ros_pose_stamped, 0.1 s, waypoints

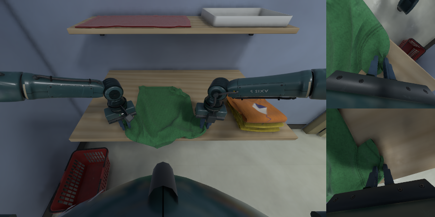R 463 -189 795, 2 0 -100, -13 -99 0, 16. L 460 168 795, 1 -2 -100, -45 89 -2, 16. Base. Head 0 45. Camera 109 0 1259, 71 0 -71, 0 -100 0
right_pose: {position: {x: 0.4627, y: -0.1887, z: 0.7953}, orientation: {x: -0.998, y: 0.063, z: -0.009, w: 0.001}}
right_gripper: {position: 0.0161}
left_pose: {position: {x: 0.4601, y: 0.1681, z: 0.7950}, orientation: {x: -0.231, y: 0.973, z: -0.009, w: 0.005}}
left_gripper: {position: 0.0156}
base: {forward: 0.0000, left: 0.0000, turn_left: 0.000}
head: {pan: 0.000, tilt: 0.786}

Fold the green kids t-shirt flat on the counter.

right_pose: {position: {x: 0.4628, y: -0.1869, z: 0.7912}, orientation: {x: -0.998, y: 0.063, z: -0.001, w: 0.000}}
right_gripper: {position: 0.0112}
left_pose: {position: {x: 0.4598, y: 0.1671, z: 0.7909}, orientation: {x: -0.232, y: 0.973, z: -0.004, w: -0.001}}
left_gripper: {position: 0.0103}
base: {forward: -0.0003, left: 0.0000, turn_left: 0.000}
head: {pan: 0.001, tilt: 0.781}
